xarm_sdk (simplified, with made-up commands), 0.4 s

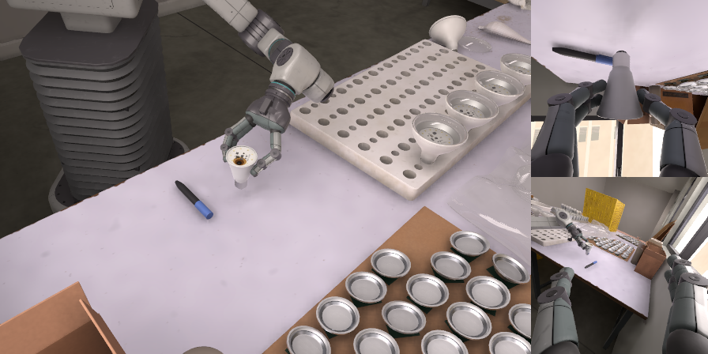R 509 -66 316, 41 91 -7, 85 -36 39, 126, tips 0 -75 146, 12 74 147, -12 74 147. L 563 507 98, 73 -39 -56, 47 89 -1, 42, tips 0 32 145, 12 -25 147, -12 -30 147. Camera 1250 566 709, -73 -1 -68, -7 100 6
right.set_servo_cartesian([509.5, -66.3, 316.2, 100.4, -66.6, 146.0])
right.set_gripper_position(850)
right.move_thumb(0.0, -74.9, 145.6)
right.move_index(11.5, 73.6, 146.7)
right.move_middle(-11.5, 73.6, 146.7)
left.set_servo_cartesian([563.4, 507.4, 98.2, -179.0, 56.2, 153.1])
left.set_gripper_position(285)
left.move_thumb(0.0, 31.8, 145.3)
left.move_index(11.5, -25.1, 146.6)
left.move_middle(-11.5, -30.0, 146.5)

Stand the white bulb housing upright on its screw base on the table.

right.set_servo_cartesian([510.4, -66.4, 315.5, 100.3, -66.6, 146.0])
left.set_servo_cartesian([560.8, 507.2, 72.7, -179.9, 57.9, 153.4])
left.set_gripper_position(184)
left.move_thumb(0.0, 20.8, 142.6)
left.move_index(11.5, -16.3, 144.6)
left.move_middle(-11.5, -20.7, 144.6)
